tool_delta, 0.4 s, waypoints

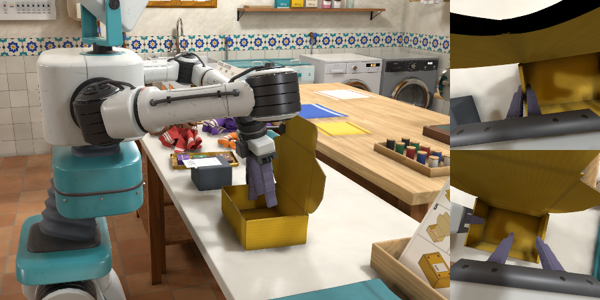R 103 463 1143, 20 97 12, 33 5 -94, 60. L 79 531 1319, 0 100 0, 25 0 -97, 9. Base. Camera 578, 0 29 96, 100 -1 0

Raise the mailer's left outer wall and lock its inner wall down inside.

R493441500512529490460 L499499503500500500499 B500500500
